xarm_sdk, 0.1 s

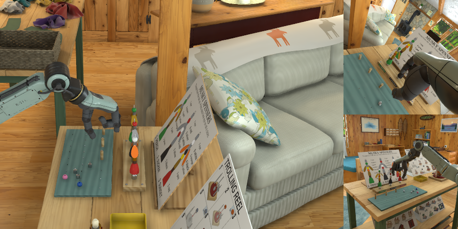R 681 -115 1015, 10 2 -99, 99 2 10, 37, tips 20 20 149, 20 100 150, 8 52 89, -13 48 80. Camera 199 -1578 1865, 39 80 -45, 91 -42 5
arm.set_servo_cartesian([681.3, -114.9, 1015.2, 174.3, -0.8, 91.2])
arm.set_gripper_position(273)
arm.move_thumb(19.8, 19.8, 148.8)
arm.move_index(19.7, 99.7, 150.1)
arm.move_middle(8.2, 52.2, 89.2)
arm.move_ring(-13.2, 48.5, 79.6)

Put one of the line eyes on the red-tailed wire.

arm.set_servo_cartesian([641.0, -135.0, 991.1, 177.4, -1.3, 97.6])
arm.set_gripper_position(189)
arm.move_thumb(19.8, 27.8, 148.8)
arm.move_index(19.7, 88.7, 150.1)
arm.move_middle(8.2, 52.2, 89.3)
arm.move_ring(-13.2, 48.4, 79.2)
